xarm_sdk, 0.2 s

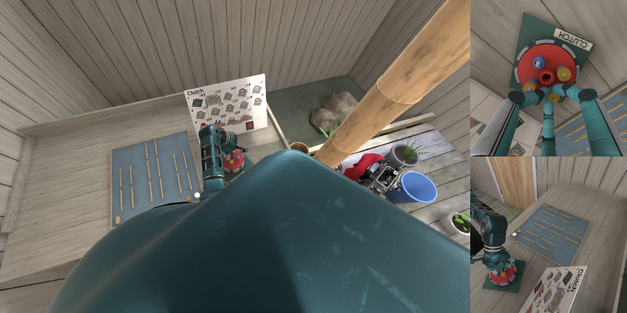R 350 -359 97, 0 0 -100, 35 94 0, 12, tips 0 -6 151, 15 9 151, -17 10 152. Base. Head -53 63. Camera 68 -50 885, 28 -36 -89, -79 -61 0
arm.set_servo_cartesian([350.0, -359.5, 96.5, -179.9, 0.2, 159.6])
arm.set_gripper_position(69)
arm.move_thumb(0.0, -6.0, 150.9)
arm.move_index(14.7, 8.5, 151.5)
arm.move_middle(-17.3, 10.0, 151.5)
base.move(0.0, 0.0, 0.0)
head.move(-52.6, 62.8)

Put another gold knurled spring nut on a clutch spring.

arm.set_servo_cartesian([348.0, -358.5, 96.0, -179.9, 0.2, 150.5])
arm.set_gripper_position(1)
arm.move_thumb(0.0, -2.7, 149.7)
arm.move_index(5.1, 3.3, 147.0)
arm.move_middle(-6.4, 4.0, 146.6)
head.move(-52.5, 62.8)
